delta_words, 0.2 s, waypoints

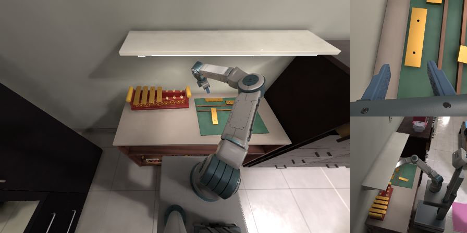R 251 637 700, 47 87 12, 25 0 -97, 53. Base. Camera 775, 0 82 57, 100 0 0

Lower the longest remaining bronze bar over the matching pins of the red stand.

R right 45 down 29 away 2 tipaway 1 cw 9 tipright 1
